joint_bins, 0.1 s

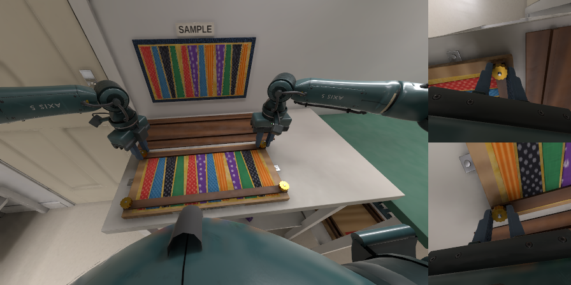R joints 98 53 -102 105 -87 84 57, 451 -240 43, 0 0 -100, 9 100 0, 26. L joints 105 42 -111 102 -81 77 -57, 465 188 43, 0 0 -100, 92 -40 0, 26. Torso joints 335. Base. Head -8 45. Camera 110 -11 416, 70 -10 -71, -14 -99 0

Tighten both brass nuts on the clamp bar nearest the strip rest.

128 127 128 128 127 130 168 30 126 129 131 128 126 130 89 30 128 128 128 128 128 128
